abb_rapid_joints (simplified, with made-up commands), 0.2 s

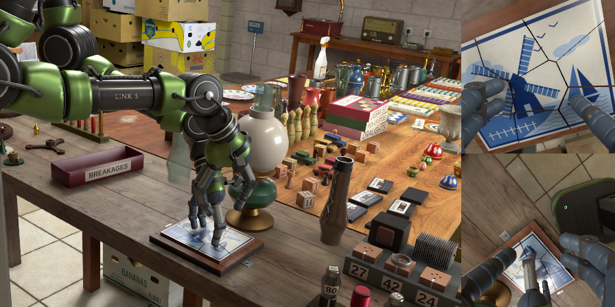R joints 1 -34 122 -10 -49 -165, 315 -240 953, 0 0 -100, -98 21 0, 45, tips 0 -32 145, 12 30 146, -12 30 147. L joints -44 6 66 39 -50 111, 357 -120 822, 2 0 -100, -6 -100 -1, 68, tips 0 43 145, 12 -43 147, -12 -43 146. Torso joints 816. Base. Camera -172 -964 1380, 53 78 -34, 84 -53 9
T_ROB_R: MoveAbsJ [1.2,-33.5,121.8,-9.6,-49.3,-165.1], v10, fine, tool0;
T_ROB_R: g_MoveTo 45.1;
T_ROB_R: Set_thumb [0.0,-31.7,145.4];
T_ROB_R: Set_index [11.5,30.5,146.5];
T_ROB_R: Set_middle [-11.5,30.5,146.6];
T_ROB_L: MoveAbsJ [-44.4,5.6,66.2,38.5,-49.7,110.5], v10, fine, tool0;
T_ROB_L: g_MoveTo 68.5;
T_ROB_L: Set_thumb [0.0,42.6,145.3];
T_ROB_L: Set_index [11.5,-43.1,146.8];
T_ROB_L: Set_middle [-11.5,-42.8,146.3];
Set_torso [815.7];
Set_base [0.0,0.0,0.0];

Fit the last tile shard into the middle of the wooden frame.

T_ROB_R: g_MoveTo 45.4;
T_ROB_R: Set_thumb [0.0,-31.9,145.4];
T_ROB_R: Set_index [11.5,30.7,146.4];
T_ROB_R: Set_middle [-11.5,30.9,146.5];
T_ROB_L: MoveAbsJ [-44.3,4.2,70.7,37.3,-52.3,112.9], v100, fine, tool0;
T_ROB_L: g_MoveTo 68.9;
T_ROB_L: Set_thumb [0.0,42.9,145.3];
T_ROB_L: Set_index [11.5,-43.8,146.8];
T_ROB_L: Set_middle [-11.5,-41.2,146.3];
Set_base [-0.1,0.0,0.0];
